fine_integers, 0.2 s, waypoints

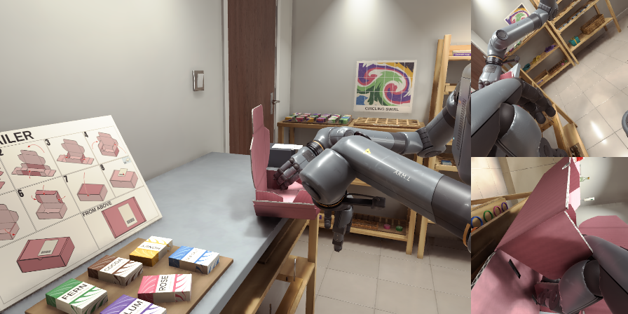R 572 -85 886, 68 19 -70, -12 98 16, 0, tips 16 35 124, 24 48 123, 6 50 122, -13 52 120. L 336 203 890, 1 -20 -98, -8 98 -20, 48, tips 16 -14 124, 26 -79 125, 6 -79 125, -15 -79 121. Base. Camera 209 938 1240, 45 -86 -24, -89 -46 -1
57213,-8488,88620,-627,23628,2432,0,1619,3500,12412,2361,4842,12332,560,5042,12201,-1308,5248,12001,33631,20303,88971,-1210,31184,-3185,4813,1650,-1435,12370,2645,-7869,12455,560,-7927,12451,-1544,-7881,12106,0,0,0

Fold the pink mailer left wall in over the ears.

57206,-8585,88114,-577,23612,2504,17,2469,5909,11506,2262,3750,11801,560,4360,11826,-1304,4962,11935,34766,16848,88261,-1216,31178,-3227,4824,1663,-1509,12335,2656,-7833,12453,560,-7935,12451,-1560,-7854,12105,-2,0,1
